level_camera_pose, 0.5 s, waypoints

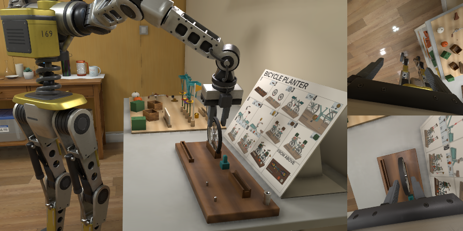R 136 273 800, -5 96 26, 98 0 18, 32. L -493 22 1493, 0 100 0, 89 0 -46, 110. Base. Camera 404, 0 30 95, 100 -1 0
R534568450495596526598500518032 L377506623500600500589500454110 B500500500

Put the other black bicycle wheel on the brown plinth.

R534564449495596526598501518034
